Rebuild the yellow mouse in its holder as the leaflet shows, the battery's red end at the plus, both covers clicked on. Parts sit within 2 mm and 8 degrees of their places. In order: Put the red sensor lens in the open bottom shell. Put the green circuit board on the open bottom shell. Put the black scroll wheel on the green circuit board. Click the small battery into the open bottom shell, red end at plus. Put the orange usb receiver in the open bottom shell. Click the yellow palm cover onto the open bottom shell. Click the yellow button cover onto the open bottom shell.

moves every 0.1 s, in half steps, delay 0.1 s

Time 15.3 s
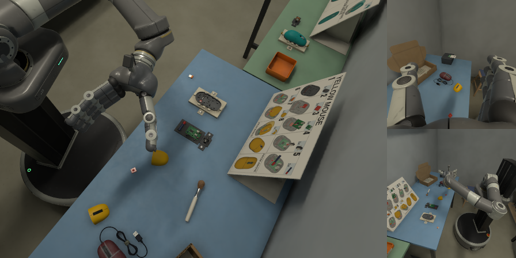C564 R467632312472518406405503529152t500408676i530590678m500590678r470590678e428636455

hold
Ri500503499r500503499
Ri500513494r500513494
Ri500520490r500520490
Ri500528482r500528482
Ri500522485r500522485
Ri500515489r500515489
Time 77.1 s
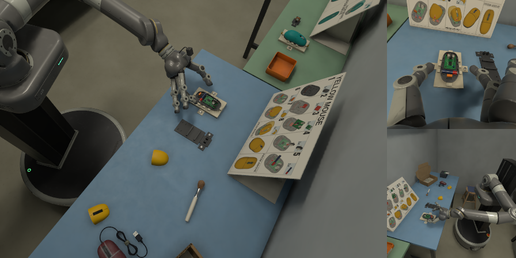C564 R526698389571550450447490416123t500427680i530624658m500573682r470624657e390648468

Rt500487496m500512497
hold
R499498496501500502500t500502499m500497499
R494488485503500510500t500510500m500488500
R485478471505500519500t500511500m500488500e532444501
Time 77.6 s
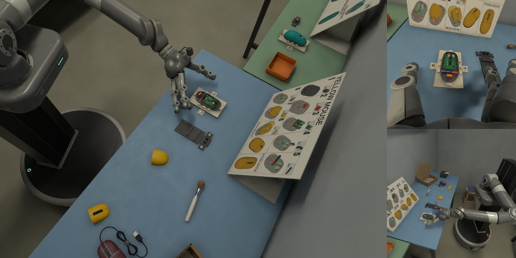C564 R525698389570551450447490416152t500411676i530624657m500587678r470624657e391645468

R476476451512500534500t500511500m500489500e555416497
R469480436513498546500t500508499m500489499
R467484426515498554500t500507499m500489499
R463486421518498557500t500506500m500489500
R463490419521496559500t500507499m500488500e619378422
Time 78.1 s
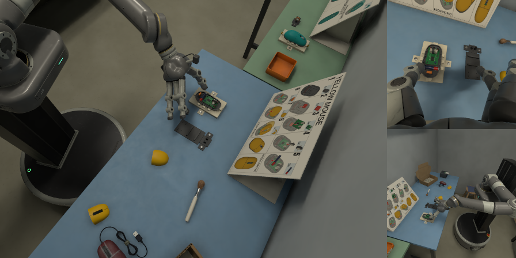C564 R517693374546578458454480413119t500425676i530624657m500567678r470624657e413614461

R462492417521496559500t500507500m500487501
R462496417521496560500t500508500m500488500
R464498419523496558500t500509500m500488500
R464498419522496556500t500509500m500490500
R465500421524496554500t500509500m500495500
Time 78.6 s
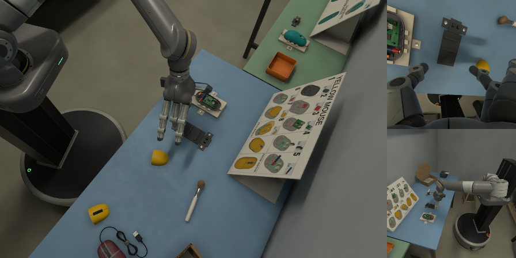C564 R507693354504597474469477408095t500434676i530624657m500552678r470624657e438597439

R466504422524496554500t500510500m500496500
R466508422523496552500t500510500e583520368
R466514422525496551500t500510500e574536367
R464518425527496551500t500504500e566548361
R468522432523496543500i500498501m500494499r500499501
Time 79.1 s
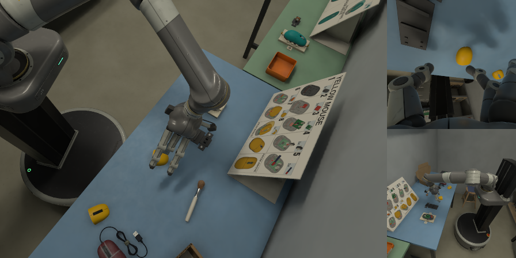C564 R496694334458590494483486402075t500447676i530624657m500545678r470624657e461598405

R478528450517498531500t500505500i500501500m500499500r500501500
R486524473512500520500t500503500i500500501m500496500r500499501
R493514490505500509500t500501500i500502499m500503501r500500499
Rt500502500m500502500
Rr500504496
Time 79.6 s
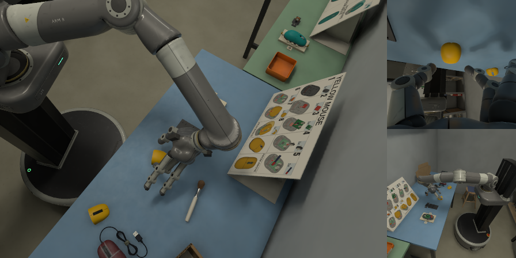C564 R490699323436577505487496401067t500451676i530625657m500542678r470622659e469608383

Rr500505496
R499506498
R499522498
R499534498r500501499
R499532498500502500500
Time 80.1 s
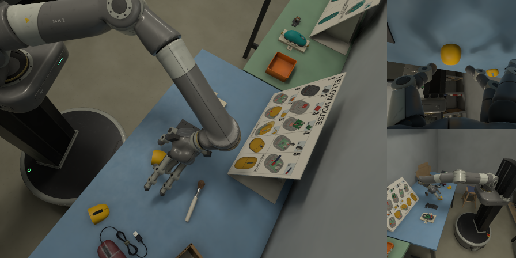C564 R490701323436577505487496401068t500452676i530625657m500544678r470625657e470609383

R498524501
R500516500
R500510500
R500504500
hold
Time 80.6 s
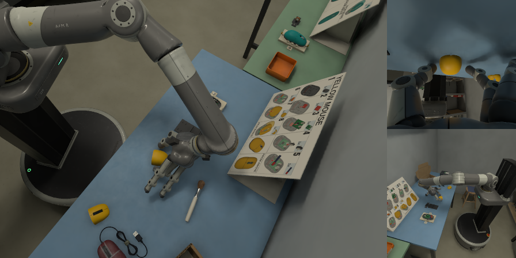C564 R490708323436577505486496401068t500453676i530625657m500544678r470625657e470613382

hold
Rt500507500m500493500
Rt500512500m500488500
Rt500512500m500488500
Rt500513500m500489500
Rt500504499i500499501m500496499r500499501
